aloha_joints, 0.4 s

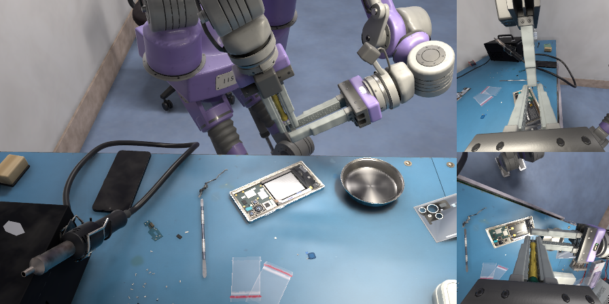R joints 22 2 105 24 78 4, 398 -261 904, 17 29 -94, 47 81 34, 11. L joints -22 41 113 65 94 79, 405 -249 884, -47 -81 -35, -87 50 1, 18. Torso joints 225. Camera 764 -653 1365, -58 42 -70, 64 77 -7
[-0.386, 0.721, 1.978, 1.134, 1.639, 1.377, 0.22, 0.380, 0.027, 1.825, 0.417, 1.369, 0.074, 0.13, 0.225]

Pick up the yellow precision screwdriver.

[-0.325, 0.695, 1.948, 1.120, 1.650, 1.373, 0.06, 0.357, 0.051, 1.833, 0.386, 1.373, 0.056, 0.00, 0.225]
